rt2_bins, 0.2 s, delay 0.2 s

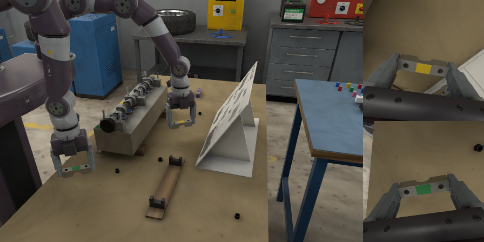R 283 -121 71, 0 0 -100, 86 51 0, 84. L 529 227 75, 1 0 -100, 86 51 1, 84. Base. Camera 761 -715 627, -21 85 -49, 97 24 0

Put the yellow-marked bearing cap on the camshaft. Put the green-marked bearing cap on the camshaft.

0 137 145 154 128 128 111 56 108 120 156 128 128 112 56 128 128 128
